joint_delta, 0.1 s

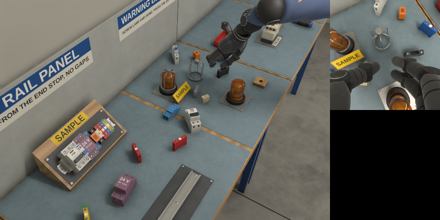R joints 142 24 -124 103 -58 18 -98, 843 -77 136, 44 7 -89, -4 -99 -10, 21, tips 0 -21 176, 15 22 178, -15 22 178. Torso joints 396. Base. Camera 53 638 903, 61 -37 -70, -51 -86 0

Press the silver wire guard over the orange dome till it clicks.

R501499490511534437440502t500498501i500501500m500501500 B500500500
